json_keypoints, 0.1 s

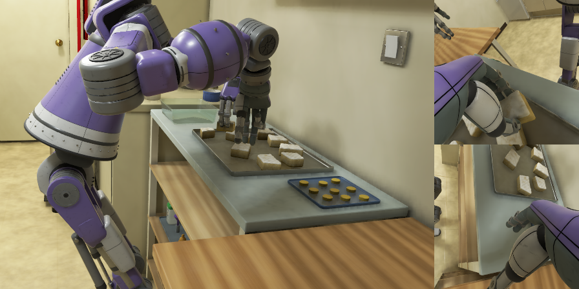R 237 -383 178, -15 -21 -97, 56 79 -26, 96, tips 15 -12 123, 23 106 124, 6 106 125, -10 40 66. L 349 21 112, 1 0 -100, 50 87 0, 36, tips 16 -20 124, 24 -71 125, 6 -71 125, -10 -42 56. Base. Camera -140 -1239 441, 33 90 -29, 94 -32 7
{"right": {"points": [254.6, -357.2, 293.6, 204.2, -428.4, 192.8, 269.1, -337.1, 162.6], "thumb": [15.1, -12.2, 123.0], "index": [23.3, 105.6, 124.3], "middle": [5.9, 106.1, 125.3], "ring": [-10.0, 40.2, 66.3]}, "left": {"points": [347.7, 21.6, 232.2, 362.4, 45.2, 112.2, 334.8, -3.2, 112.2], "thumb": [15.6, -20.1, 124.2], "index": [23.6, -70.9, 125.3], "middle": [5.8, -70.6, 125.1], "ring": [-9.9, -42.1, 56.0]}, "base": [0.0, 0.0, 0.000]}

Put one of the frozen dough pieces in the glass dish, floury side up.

{"right": {"points": [254.4, -356.6, 294.1, 204.0, -427.9, 193.4, 269.0, -336.8, 163.1], "thumb": [14.9, -11.9, 123.1], "index": [22.6, 105.6, 124.3], "middle": [5.4, 106.2, 125.3], "ring": [-10.0, 40.2, 66.2]}, "left": {"points": [343.9, 74.2, 231.2, 350.3, 93.3, 111.1, 338.4, 53.9, 111.3], "thumb": [17.0, -35.2, 121.2], "index": [22.7, -62.0, 123.5], "middle": [5.6, -63.9, 123.2], "ring": [-9.9, -41.3, 56.4]}, "base": [-0.2, 0.0, 0.000]}
